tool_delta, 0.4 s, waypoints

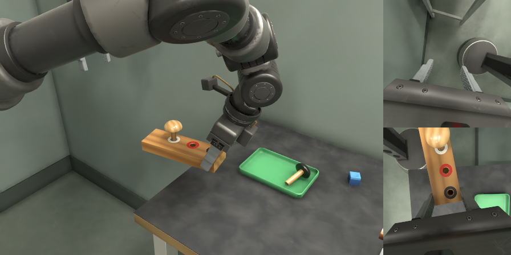R 44 461 626, -35 92 19, 47 0 88, 59. L -257 366 918, 13 99 -9, -62 1 -79, 66. Camera 559, 0 53 85, 100 1 0

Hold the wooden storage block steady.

R598521536497502507490 L510525476499511500500
